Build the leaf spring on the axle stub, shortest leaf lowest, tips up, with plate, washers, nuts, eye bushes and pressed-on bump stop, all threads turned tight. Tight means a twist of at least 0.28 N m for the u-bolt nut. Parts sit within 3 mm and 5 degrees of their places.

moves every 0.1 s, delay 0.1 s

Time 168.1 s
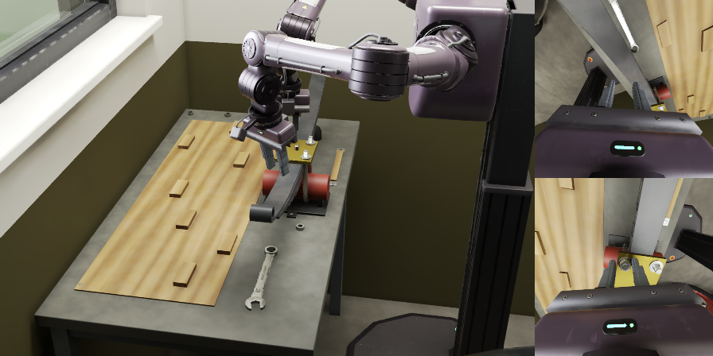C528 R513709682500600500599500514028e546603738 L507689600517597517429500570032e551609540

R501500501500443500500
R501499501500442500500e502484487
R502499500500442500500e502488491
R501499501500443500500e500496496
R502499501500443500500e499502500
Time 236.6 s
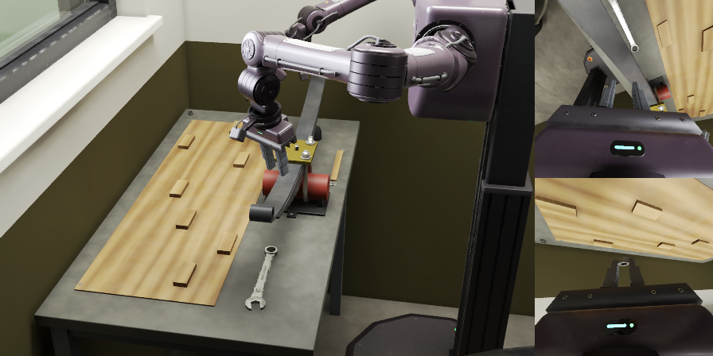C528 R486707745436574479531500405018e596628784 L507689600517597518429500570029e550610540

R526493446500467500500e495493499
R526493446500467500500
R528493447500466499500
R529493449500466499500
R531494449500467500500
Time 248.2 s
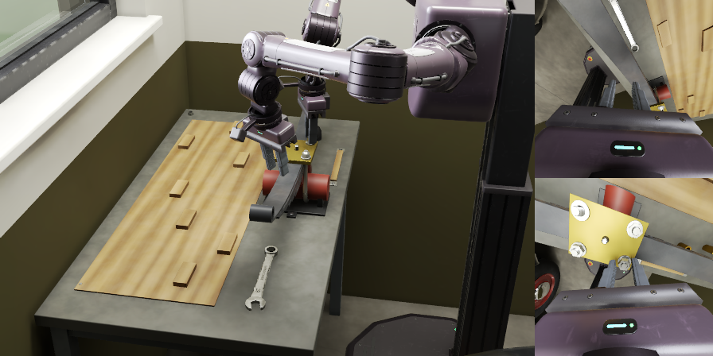C528 R528708679500600500469500595028e550591734 L507689600517597518429500570029e550610540

R501499501500443501500e502495495
R501499501500443501500e501497497
R501499501500442500500e499500499
R501499501500442500500e498503501
R501500500500443500500e499502500
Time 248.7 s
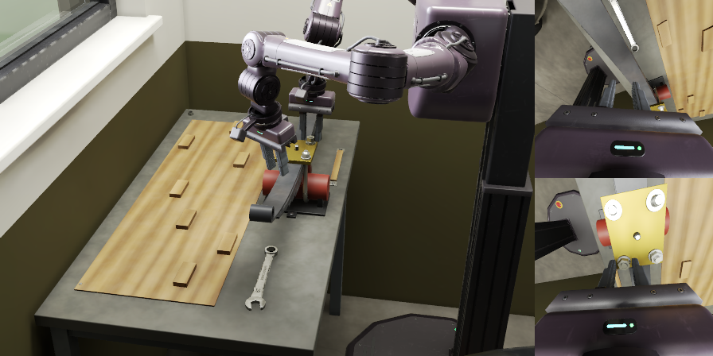C528 R528708679500600500401500516028e551588731 L507689600517597518429500570029e550610540

R501500500500443500500e499501498
R501499501500442500500e500499497
R501499501500446500484
R502500501500467500500
R502500501500488500500
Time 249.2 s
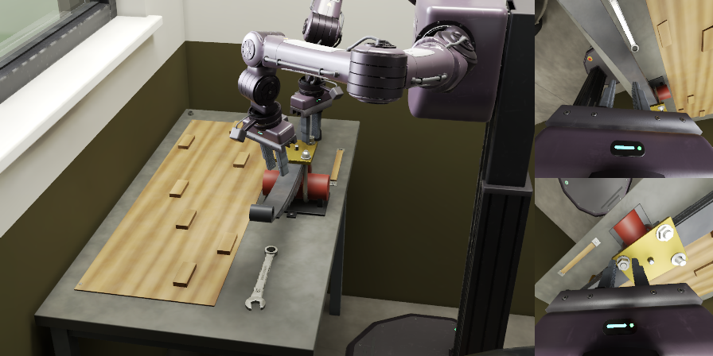C528 R528708679500600500438500421028e551586730 L507689600517597518429500570029e550610540

hold
R501499501
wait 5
R501499502
hold
hold
R501499502500525500500
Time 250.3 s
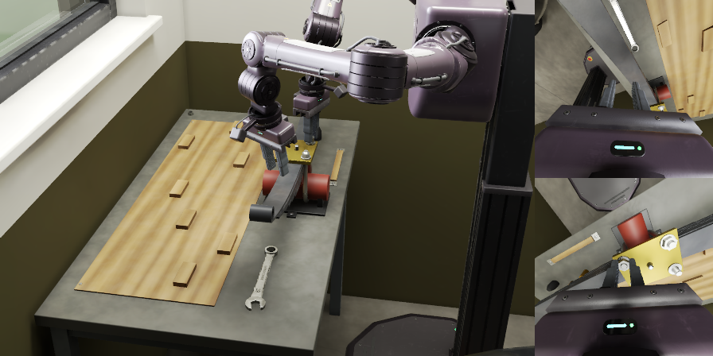C528 R528708679500600500447500415018e551586729 L507689600517597518429500570029e550610540

R501499502500549500500
R501499502500557500500
R501499502500558500500
R502499502500558500500
R502499502500558500500e497513509
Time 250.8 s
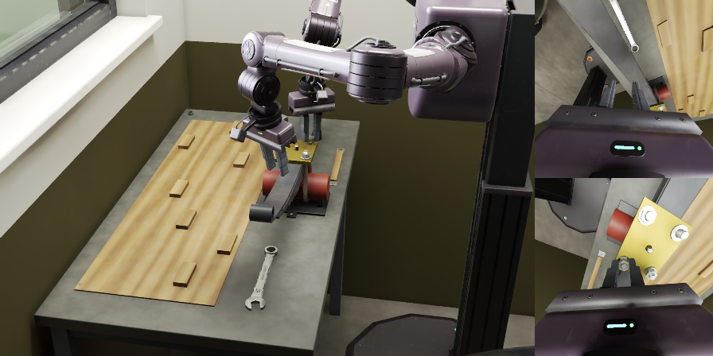C528 R528708679500600500402500478018e550592735 L507689600517597518429500570029e550610540

R502499502500558500500
R502499502500558500500
R502499502500558500500
R502499502500558500500e498512508
R502499502499558500500
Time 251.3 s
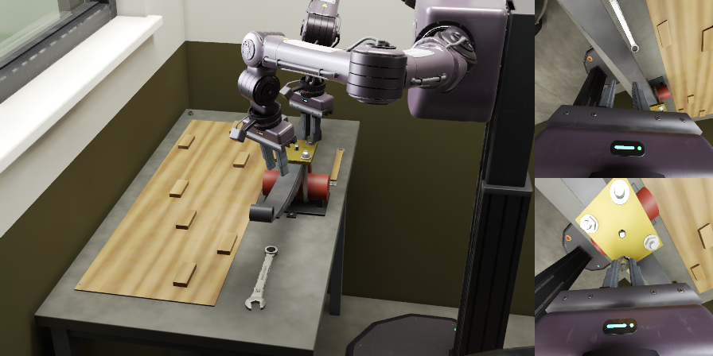C528 R528708679500600500436500576018e548600740 L507689600517597518429500570029e550610540

R502499502500558500500
R502499502500558500500e498513505
R502499501499558500500
R502499501500557500500
R502499501500557500500e498512503
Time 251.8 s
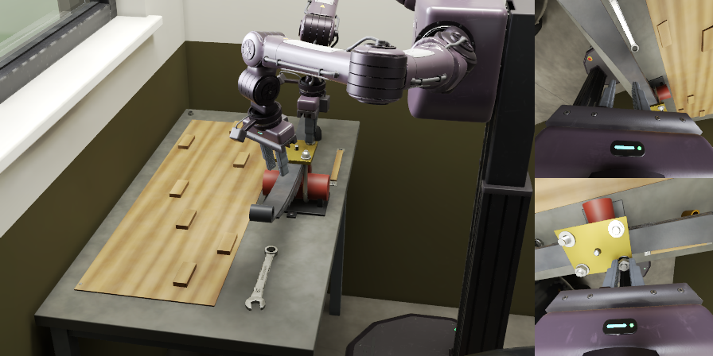C528 R528709680500600500539500592018e547607744 L507689600517597518429500570029e550610540

R502499501499558500500
R502499501499558500500e500501500
R502499501499558500500e500498498
R502499501500558500500e500500501
R502499501500558500500e500498500
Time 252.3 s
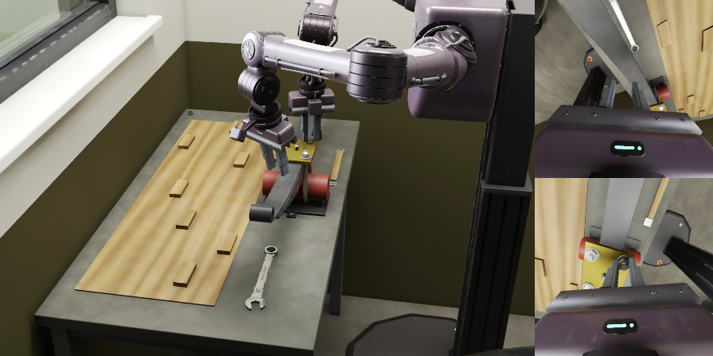C528 R528709680500600500600500508018e547610745 L507689600517597518429500570029e550610540

R502499501500557500500
R502499501500557500500e499501499
R501499501499554500510e500497499
R501499501500534500500
hold
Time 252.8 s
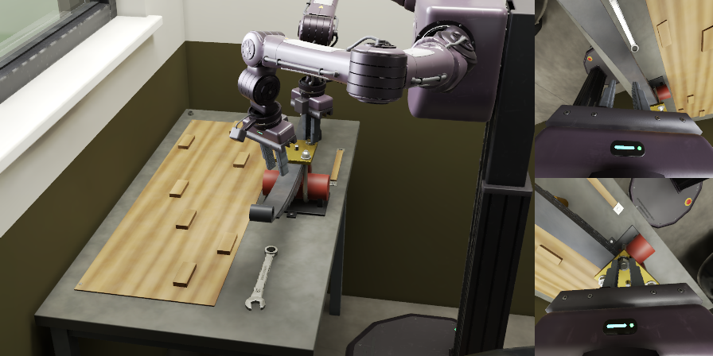C528 R528709680500600500556500417018e547610745 L507689600517597518429500570029e550610540

hold
hold
hold
R502499500500496500500
R502499500500476500500
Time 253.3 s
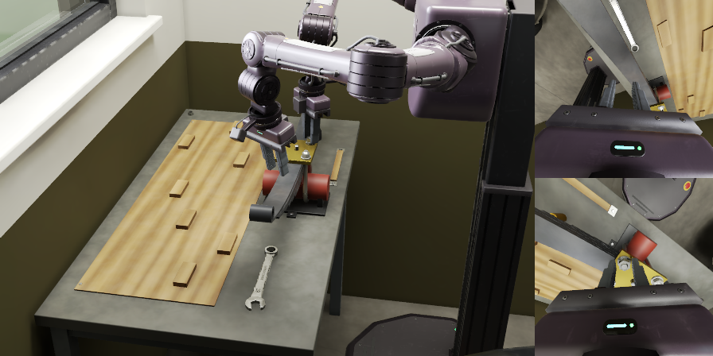C528 R528709680500600500547500412028e547610745 L507689600517597518429500570029e550610540

R501500501500454500500e501489497
R501500501500444501500
R501499500500443501500
R502499500500443500500e501487494
R502499501500442500500
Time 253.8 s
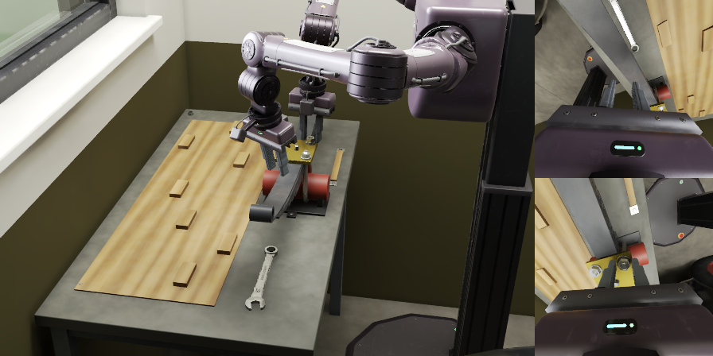C528 R528709680499600500596501471028e547606743 L507689600517597518429500570029e550610540

R501499501500442500500
R501500501500443500500e501486491
R501500501500443500500
R501499501500442500500
R501499500500442500500e502486490
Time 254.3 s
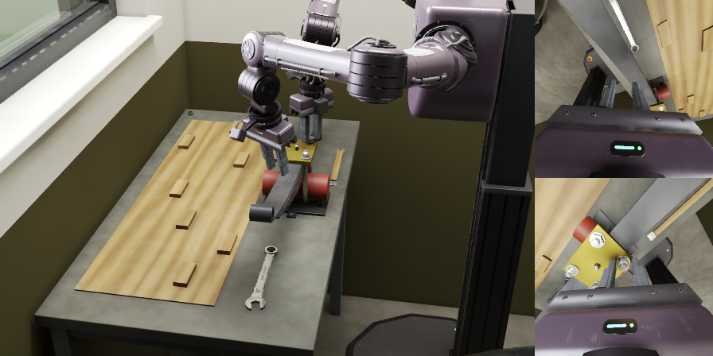C528 R528709680500600500570500571028e548598739 L507689600517597518429500570029e550610540

R501499501500442501500
R502499501500443501500
R502499501500443500500e502487487
R501499501500442500500
R501500501500442500500e501495493
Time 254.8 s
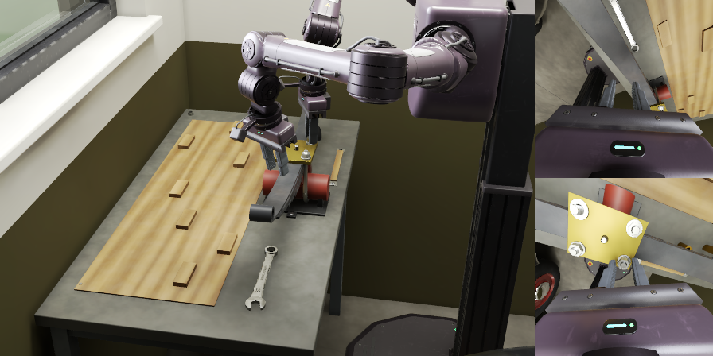C528 R528709680500600500469500595028e550590733 L507689600517597518429500570029e550610540

R501500500500443500500e500499497
R501499501500443500500e499502500
R501499501500443500500
R501500501500442500500e499501499
R501499500500442501500e498504502
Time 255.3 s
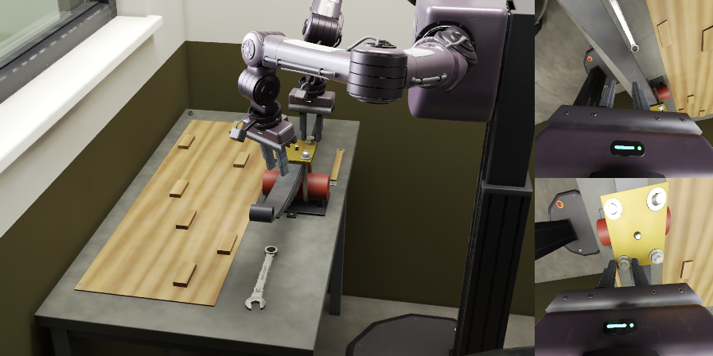C528 R528709680500600500401500516028e551588731 L507689600517597518429500570029e550610540

R501499500500443500500e499503501
R501499501500443500500
R501500501500446500484
R501500501500466500500
R502499501500488500500
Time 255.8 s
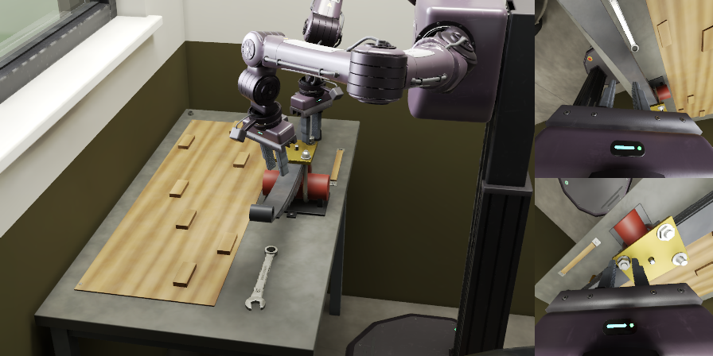C528 R528709680500600500438500421028e551586729 L507689600517597518429500570029e550610540

hold
hold
hold
R502500502500505500500
R502500501500525500500
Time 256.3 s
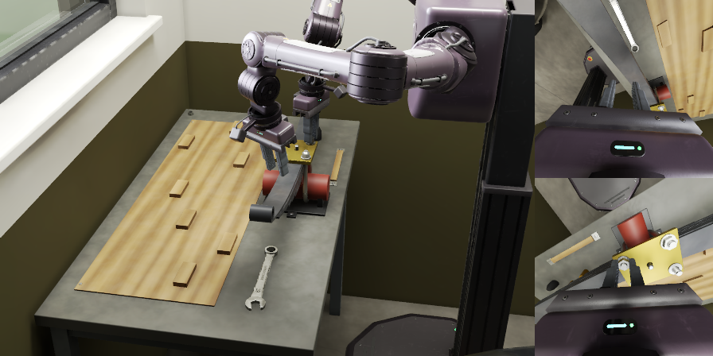C528 R528709679500600500447500415018e552586729 L507689600517597518429500570029e550610540

R502500501500546500500
R502500501500556500500
R502500501500558500500e495514511
R502500502500558500500
R502500502500558500500
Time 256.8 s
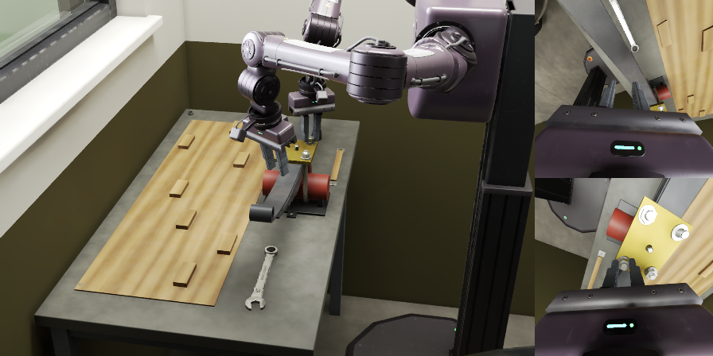C528 R528709679500600500402500478018e550591734 L507689600517597518429500570029e550610540

R502500502499558500500e497514510
R502500502499558500500
R502500502500558500500
R502500501500558500500
R502500501500558500500e497515506
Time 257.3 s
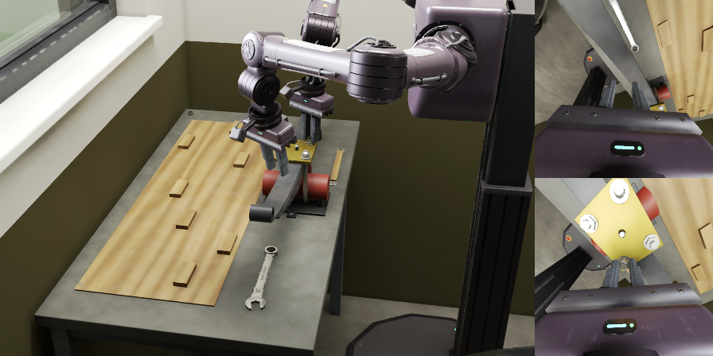C528 R528709679500600500436500577018e548599740 L507689600517597518429500570029e550610540

R502500501500557500500
R502500501500557500500e498513505
R502500502499558500500
R502500501499558500500
R502500501500557500500e498512504
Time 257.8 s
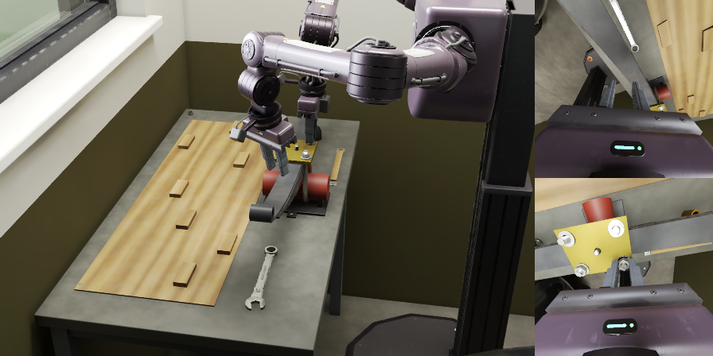C528 R528709679500600500539500592018e547607743 L507689600517597518429500570029e550610540

R502500501500557500500
R502500501500558500500e499508503
R502500501499558500500e500500500
R502500501499558500500
R502500501499557500500e500499499
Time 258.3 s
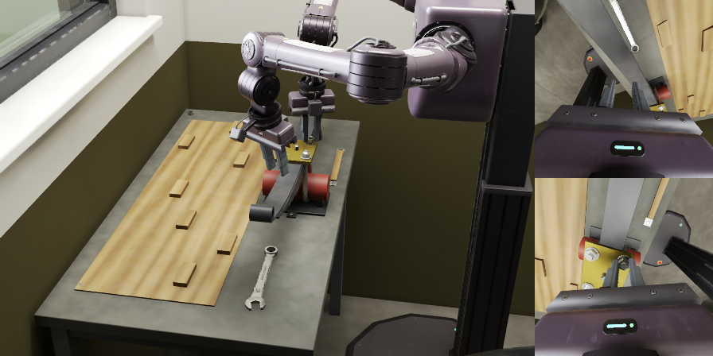C528 R528709680500600500600500508018e547611745 L507689600517597518429500570029e550610540

R502500501499557500500e500497498
R502500501500558500500
R502500501500554500510e499500499
R502500502500533500500
R502500502500511500500
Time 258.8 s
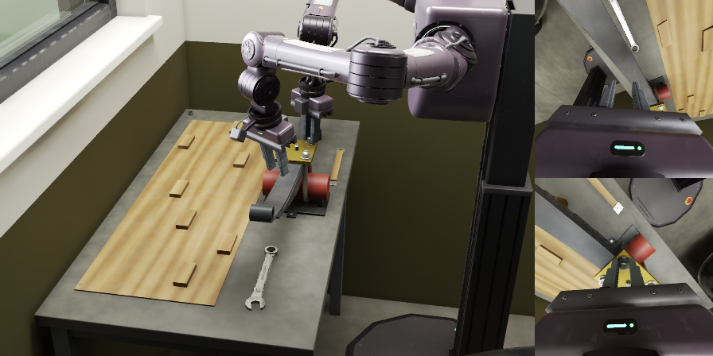C528 R528709679500600500555500417018e547611745 L507689600517597518429500570029e550610540

R502499502500502500500e500498499
R501499500e500496499
hold
hold
hold
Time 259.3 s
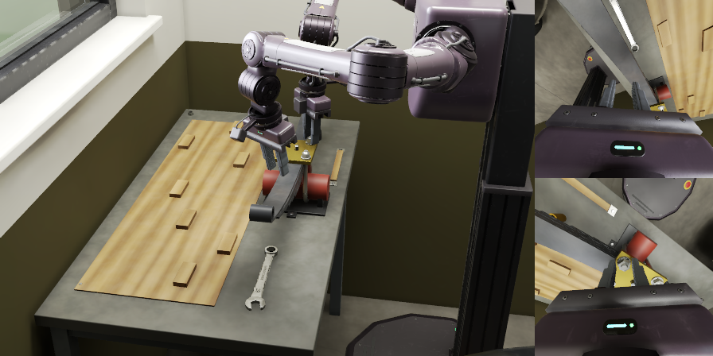C528 R528709680500600500546500411028e547610745 L507689600517597518429500570029e550610540

hold
R501499501500476500500
R501499501500452500500
R501499500500443500500e500488493
R501500501500442500500
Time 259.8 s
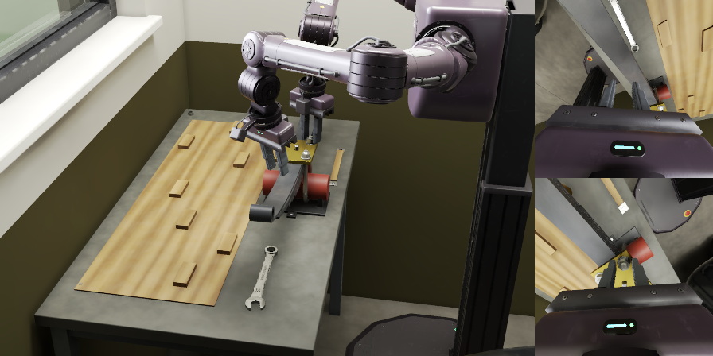C528 R528709680500600500581500442028e547608744 L507689600517597518429500570029e550610540

R501500501500442500500e501486492
R502500501500443500500
R501499501500443501500
R501499500500442501500e501486491
R501499501500442500500
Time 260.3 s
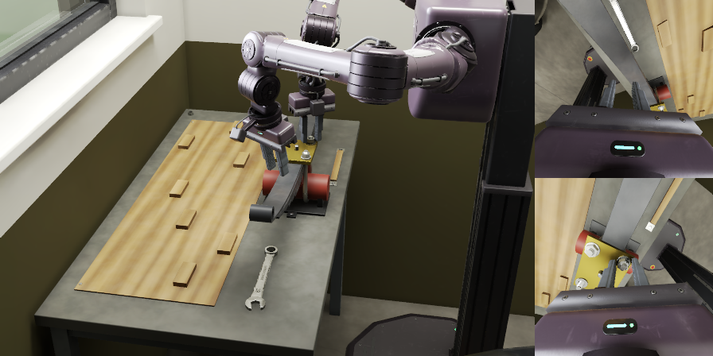C528 R528709680500600500589500545028e548601741 L507689600517597518429500570029e550610540

R501499501500443500500
R501500501500443500500e502486489
R501499501500442501500
R502499500500442501500
R502499500500443500500e502487486
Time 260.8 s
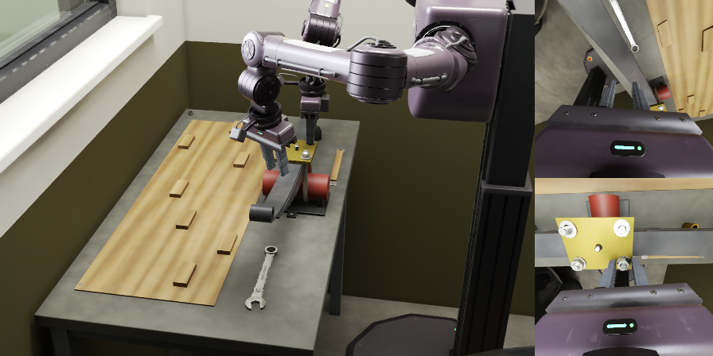C528 R528709680500600500501500600028e549593735 L507689600517597518429500570029e550610540

R501500501501443500500e501490489
R501499501500442500500e500497495
R501500501500442500500e499502501
R501499502500443500500
R502499501500443500500e500500500
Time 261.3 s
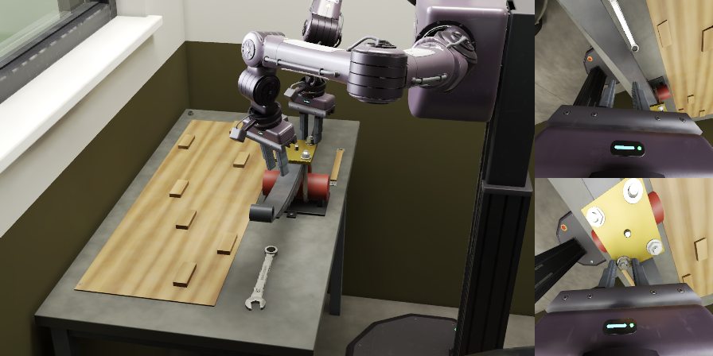C528 R528709680500600500412500547028e550589732 L507689600517597518429500570029e550610540

R501499500500443500500e499502500
R501500500500442500500e498504502
R501500501500442500500
R501500501500443500500e499501499
R501499501500446501484
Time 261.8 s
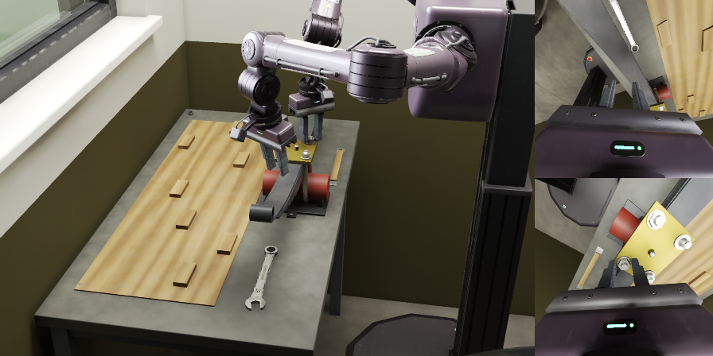C528 R528709680500600500417500444028e551588731 L507689600517597518429500570029e550610540

R501499501500466500500
hold
hold
hold
R502500501500500500500
R502500501500504500500
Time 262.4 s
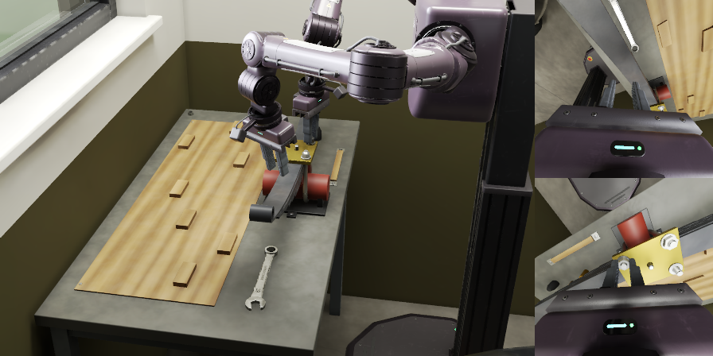C528 R528709680500600500447500415018e551587730 L507689600517597518429500570029e550610540

R502500501500524500500
R502500501500546500500
R502500501500556500500
R502500501500557500500
R502500501500557500500
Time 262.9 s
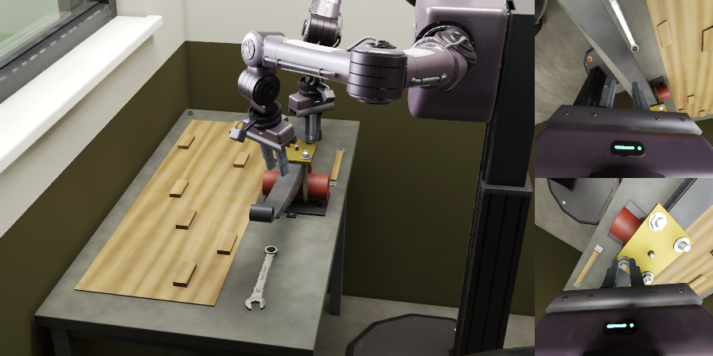C528 R528709680500600500409500458018e550592734 L507689600517597518429500570029e550610540

R502500501499558500500
R502500501499558500500e498513509
R502500501500557500500
R502500501500558500500
R502500501500558500500
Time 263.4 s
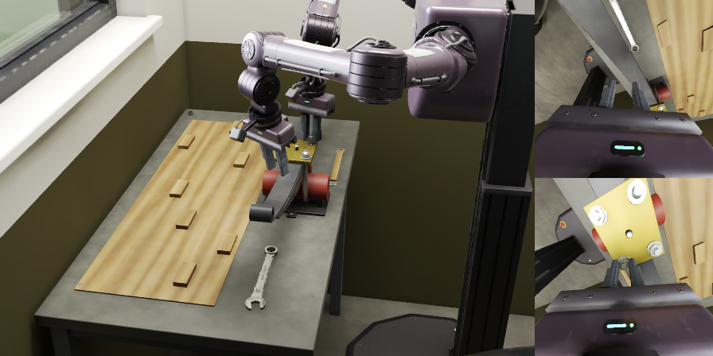C528 R528709680500600500421500561018e548599740 L507689600517597518429500570029e550610540

R501500501500557500500
R501500501500557500500e498512505
R501500501500558500500
R501500501500558500500
R501500502499558500500e500512506
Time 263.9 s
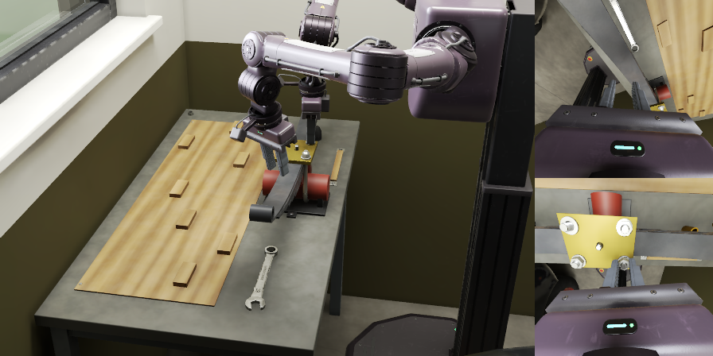C528 R528709679500600500518500598018e547607743 L507689600517597518429500570029e550610540

R501500502499557500500
R501500502500557500500e499503500
R502500502500558500500e499499498
R502500502500558500500
R502500502500558500500e499500497
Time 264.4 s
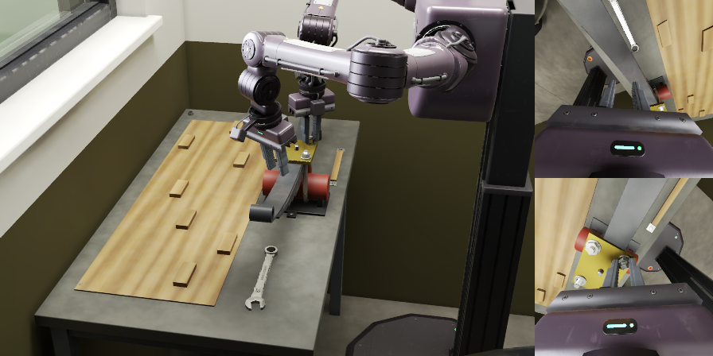C528 R528709679500600500595500530018e547611745 L507689600517597518429500570029e550610540

R502500502500558500500
R502500502500557500500e499502498
R502500502500557500500e500496499
R502500502500554500510
R502500502500534500500
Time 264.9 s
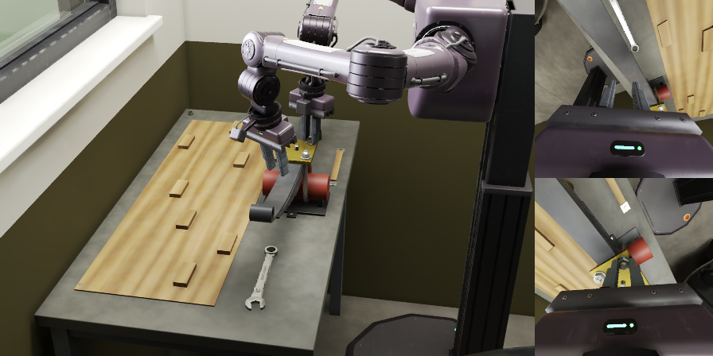C528 R528709679500600500571500429018e547611745 L507689600517597518429500570029e550610540

hold
hold
hold
hold
R501499500500496500500
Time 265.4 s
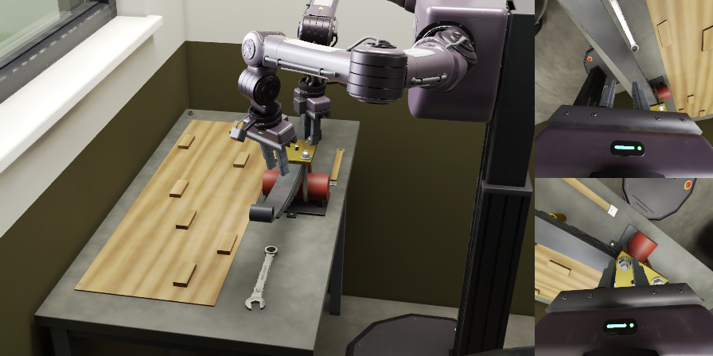C528 R528709680500600500546500411028e547613746 L507689600517597518429500570029e550610540

R501499500500477500500e500493498
R501500500500456500500
R501499500500446500500e500488495
R502499501500445500500
R501499501500445500500e501486495
